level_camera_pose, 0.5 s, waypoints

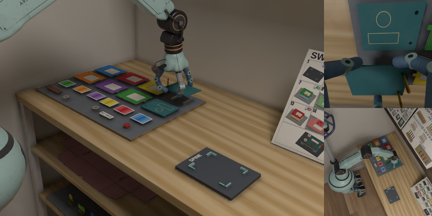R 59 511 1163, 9 99 6, -29 -4 96, 84, tips 0 -36 137, 32 16 137, -68 39 148. Base. Camera 580, 1 44 90, 100 -2 0
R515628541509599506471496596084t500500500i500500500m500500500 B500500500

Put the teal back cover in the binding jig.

R523626494508599506473497596069t500501500i499501500m508494502
